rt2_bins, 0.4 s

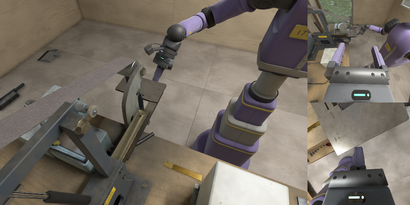R 246 -441 179, 57 -21 -80, -35 -94 0, 0. L 347 121 548, -15 -98 -15, -99 16 -4, 68. Camera 705 -242 649, -57 -26 -78, -39 92 -3

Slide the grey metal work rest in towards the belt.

0 130 128 128 128 128 128 254 127 128 128 128 128 128 0
